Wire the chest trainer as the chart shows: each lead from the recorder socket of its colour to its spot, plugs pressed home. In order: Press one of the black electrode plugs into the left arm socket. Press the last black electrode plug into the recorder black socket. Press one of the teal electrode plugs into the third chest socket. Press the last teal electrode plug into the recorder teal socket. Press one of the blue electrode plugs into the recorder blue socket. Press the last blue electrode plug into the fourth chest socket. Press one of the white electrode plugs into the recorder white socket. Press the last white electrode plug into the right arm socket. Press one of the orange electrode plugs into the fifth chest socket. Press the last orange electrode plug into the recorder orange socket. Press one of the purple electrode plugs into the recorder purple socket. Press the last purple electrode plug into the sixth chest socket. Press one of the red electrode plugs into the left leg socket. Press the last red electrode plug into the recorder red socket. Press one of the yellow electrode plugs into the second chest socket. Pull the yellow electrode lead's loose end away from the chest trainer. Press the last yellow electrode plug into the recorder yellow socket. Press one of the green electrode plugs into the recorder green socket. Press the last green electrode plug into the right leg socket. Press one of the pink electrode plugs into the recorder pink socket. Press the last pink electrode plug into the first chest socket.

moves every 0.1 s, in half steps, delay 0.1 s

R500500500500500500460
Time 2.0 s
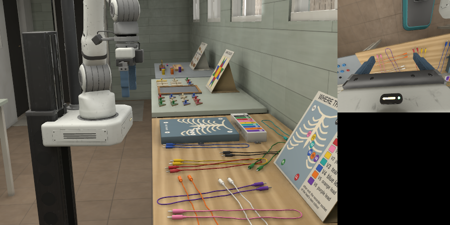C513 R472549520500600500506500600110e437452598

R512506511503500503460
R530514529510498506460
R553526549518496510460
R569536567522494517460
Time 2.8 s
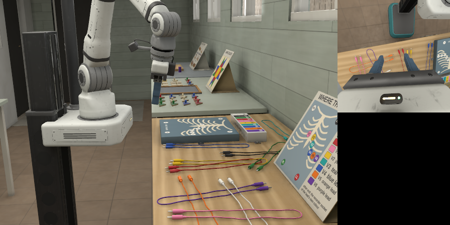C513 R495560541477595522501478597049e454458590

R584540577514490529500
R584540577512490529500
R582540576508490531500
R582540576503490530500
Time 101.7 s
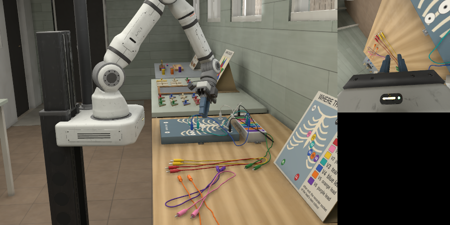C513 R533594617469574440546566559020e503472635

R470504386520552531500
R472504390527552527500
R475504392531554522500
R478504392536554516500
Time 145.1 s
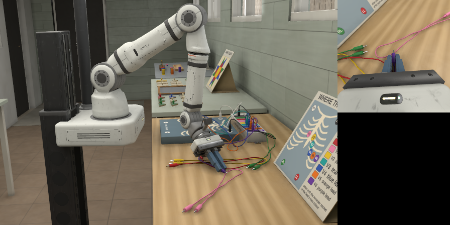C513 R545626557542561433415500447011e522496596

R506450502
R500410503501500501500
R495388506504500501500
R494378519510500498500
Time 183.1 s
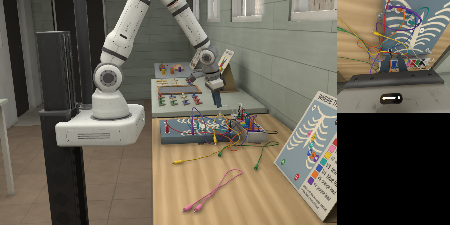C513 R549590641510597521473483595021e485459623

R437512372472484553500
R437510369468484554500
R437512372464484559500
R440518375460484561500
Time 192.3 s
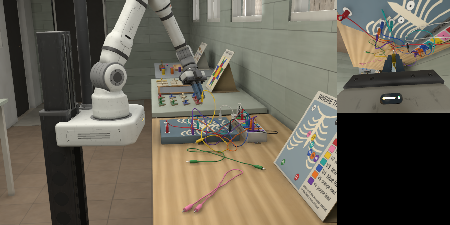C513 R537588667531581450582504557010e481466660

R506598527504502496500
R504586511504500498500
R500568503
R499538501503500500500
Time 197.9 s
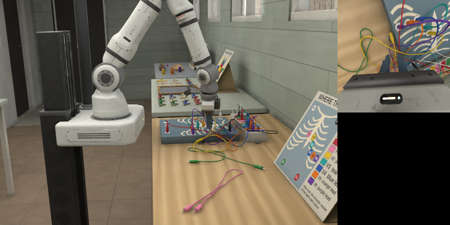C513 R543608631505597525519475595020e498467618

R525548514500496500500
R521548513501496499500
R512542511
R505534510
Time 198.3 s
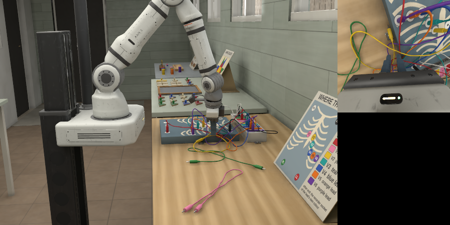C513 R547618634504597525516475595015e508474620

R500520506
R499508501
R500500500
R500500500500500500485
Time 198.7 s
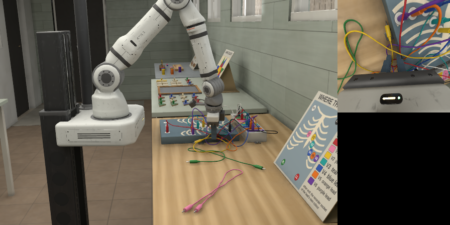C513 R547621635505597525516475595015e510476620

hold
hold
hold
hold
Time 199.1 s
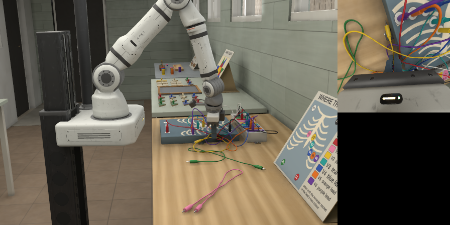C513 R547621635504597525516475595002e510476620

hold
hold
hold
R507496477499504499500
R514494454498508496500
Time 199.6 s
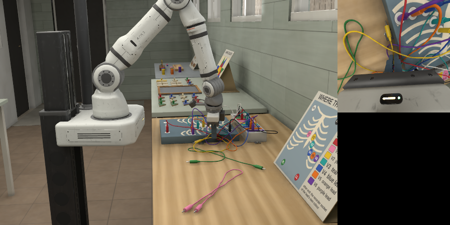C513 R547621635504597525517475595002e510476619

R519492437500510494500
R519494431498510493500
R521492428497510492500
R521492428497510492500
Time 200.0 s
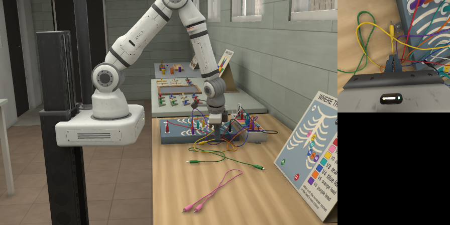C513 R551619622510597524522475594002e508476611

R520492435498510493500
R515496447498508493500
R509498468
hold
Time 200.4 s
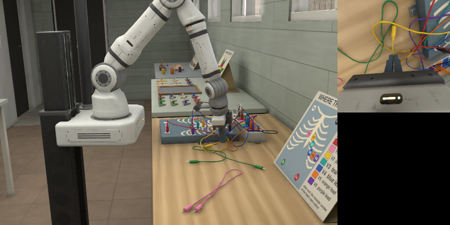C513 R554618609516596522526475593002e507476605

hold
hold
hold
R513500501499486499500
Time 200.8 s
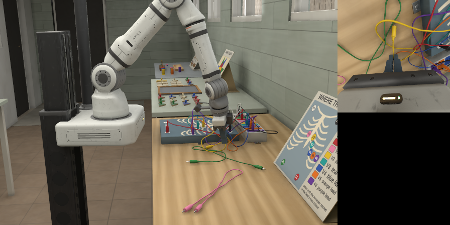C513 R555618609517596521526475593002e507476605

R530500500497470495500
R548500500495454490500
R557502499495444488500
R562502499494436486500
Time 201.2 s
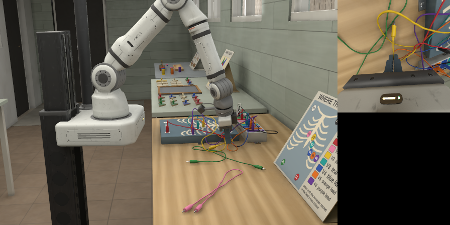C513 R561618609516596523502477597002e510479605

R566502497492434485500
R566502497491434486500
R565504496489434488500
R562514496489436488500
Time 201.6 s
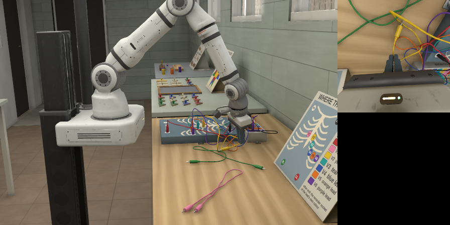C513 R575619608513596524456484588002e516485605

R555526498490440491500
R541538499493454496500
R528540498496468499500
R513528498497484500500
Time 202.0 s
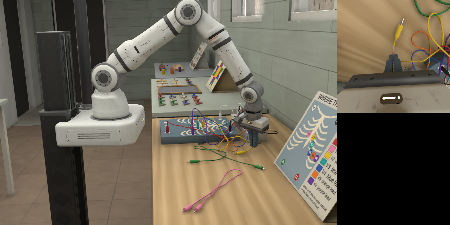C513 R585625608508597523425491566002e523495605

hold
hold
hold
R500500500500500500518
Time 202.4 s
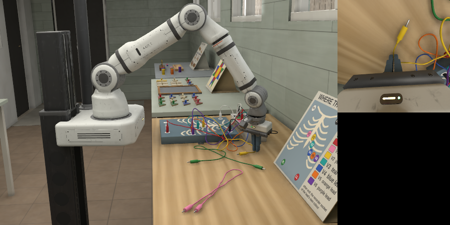C513 R586627608507597522422492562002e524496605

hold
hold
hold
R500498500
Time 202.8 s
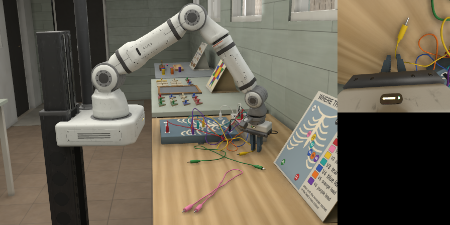C513 R586627608507597522422492562020e524496605

R499478499
R499450499
R500416497500500494500
R501394499499502486500
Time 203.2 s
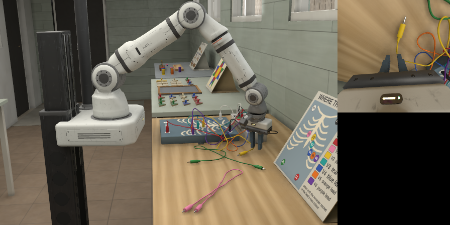C513 R586621608508597522422492562020e520490605

R510394498495508469500
R514410499490514451500
R514442496483514453500
R511472494480512466500
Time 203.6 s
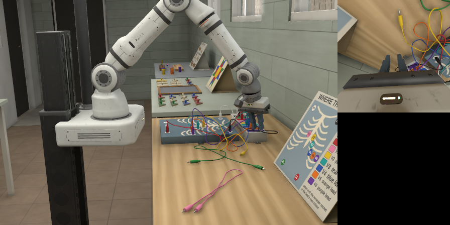C513 R588601607533593516427515567020e506474609

R512492495479512476500
R512496495476510479500
R505496494476510484500
R501500493475508492500
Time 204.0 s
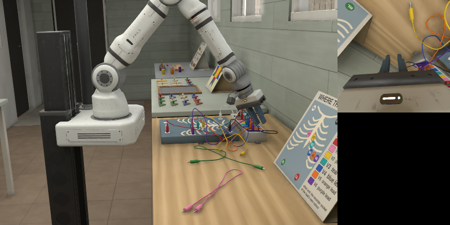C513 R590598606550587498437538568020e505472614

R504502493476508494500
R502500494474510496500
R505498494471512496500
R505498488457516500500
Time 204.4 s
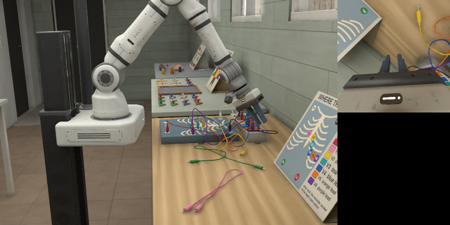C513 R591598605553583480443552564020e506473619

R505500486442522508500
R501498487439530518500
R496498489445536526500
R494498489457542534500
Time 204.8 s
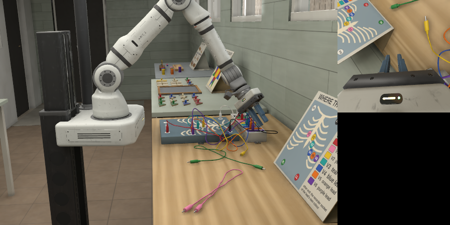C513 R591598602540571442448569550020e514481630

R491500492467546540500
R490502496481550545500
R489506501494552546500
R486512504510550546500
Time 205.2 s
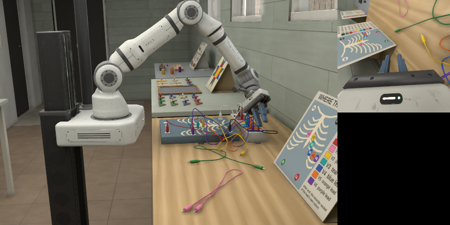C513 R589598601497564423445563555020e525497634

R486518506523546547500
R486522509532542545500
R488530511541538541500
R488544511545534537500
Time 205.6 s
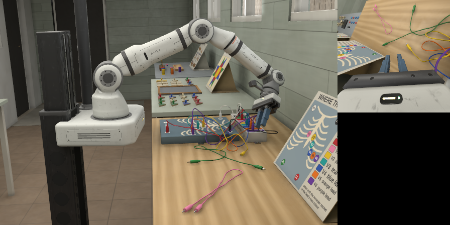C513 R586602603454567442450534580020e535515628

R486554506544526531500
R487560502532516521500
R490552499518510510500
R494530500
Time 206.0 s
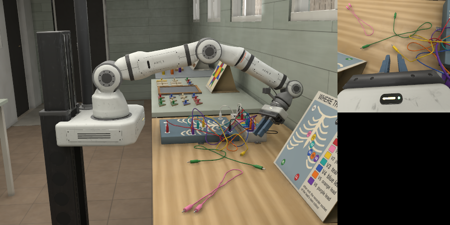C513 R584613604433568470461502592020e539532620

R499510499
R500500500501500499500
hold
hold
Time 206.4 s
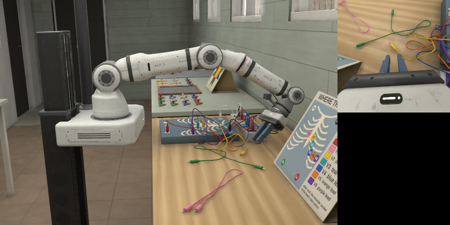C513 R583616604432568472462500592020e540532620

R488504495497486500500
R475510492494470500500
R462516485493454499500
R456520483496442499500
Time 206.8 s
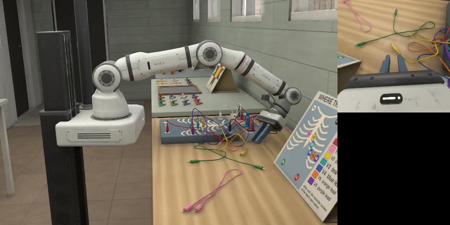C513 R580617603437568462450502587020e538525623

R456520483500436500500
R458522487504438501500
R468528488504454501500
R480534490504470501500
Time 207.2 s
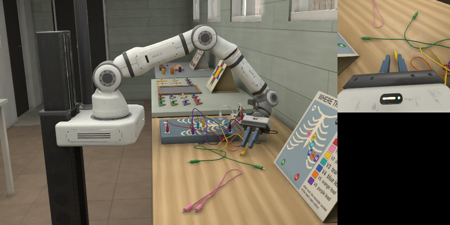C513 R572622599458568440419501558020e533512629

R491528495501486501500
R496518499500496500480
R499508499500500500500
hold
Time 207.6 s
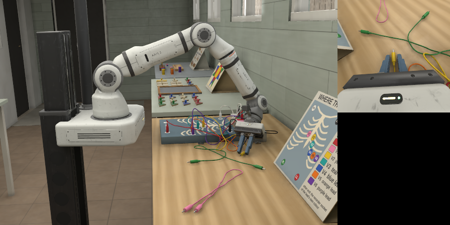C513 R570627598464568437413500550020e534512629

hold
hold
hold
hold
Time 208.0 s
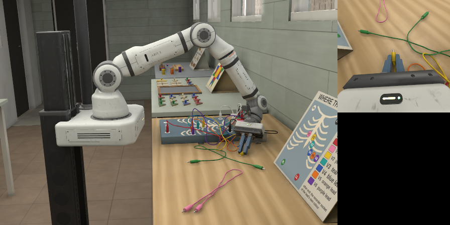C513 R570627599463568437413499550010e534512629

hold
R503478497
R500448497
R499410499500500500500
R493388502499500501500
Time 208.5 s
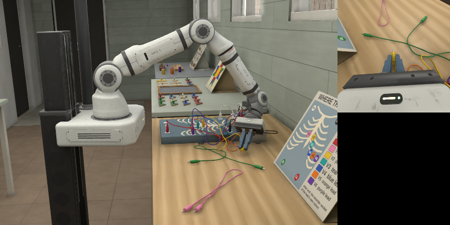C513 R570617598464568437413500550010e530505629

R485380514496500499500
R468388527493502493500
R446408549488502487500
R430432564485500484500
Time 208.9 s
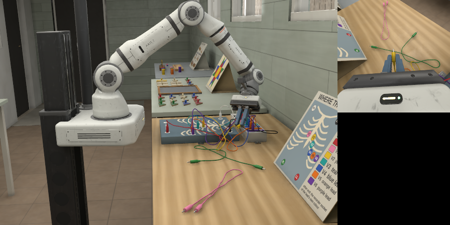C513 R564595604467567434414507550010e519487632

R421452574485498478500
R420464581484498473500
R429472589486500461500
R445476593488502450500
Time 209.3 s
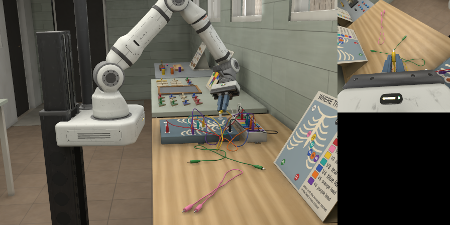C513 R549586620482565426417530546010e504475643

R467478594496508441500
R488482589503512436500
R509488580510516434500
R526492574515520435500
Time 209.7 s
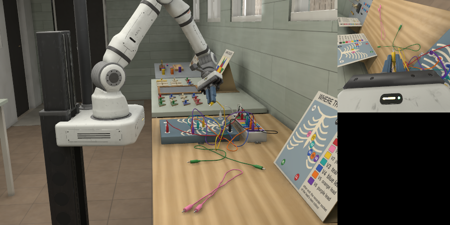C513 R545583638506567426441562552010e492469651

R538494569520524438500
R545496564522528439500
R553498558525530442500
R560498556526530443500
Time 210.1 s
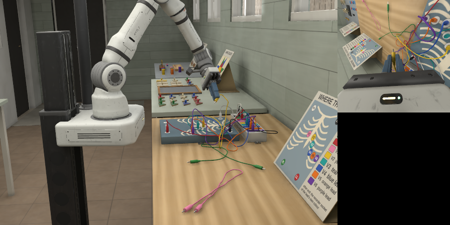C513 R554582652523571433482570569010e490469655

R564500551529532446500
R566500553531534447500
R567500551532534448500
R567500551534534450500
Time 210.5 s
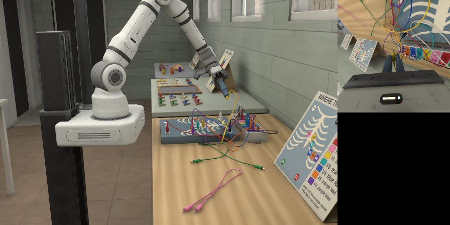C513 R567582662535573442525553581010e493472658

R568506553537534452500
R567516551538534454500
R564538549536532457500
R558560543533528463500
